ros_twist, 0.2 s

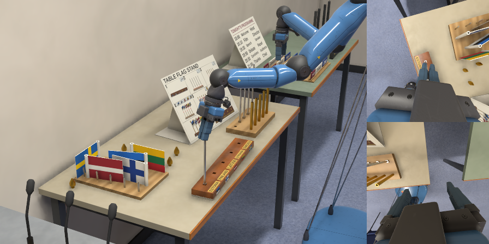R 519 -373 1033, 0 0 -100, 0 -100 0, 94. L 553 656 1002, 17 28 -94, 86 -51 0, 7. Base. Camera -108 2367 1865, 36 -84 -40, -92 -39 -1

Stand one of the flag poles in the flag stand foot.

right_twist: {linear: {x: 0.000, y: 0.000, z: 0.000}, angular: {x: 0.00, y: 0.00, z: 0.00}}
right_gripper: {position: 0.094}
left_twist: {linear: {x: -0.002, y: -0.001, z: -0.001}, angular: {x: 0.00, y: 0.00, z: 0.00}}
left_gripper: {position: 0.000}
cmd_vel: {linear: {x: 0.000, y: 0.000}, angular: {z: 0.00}}
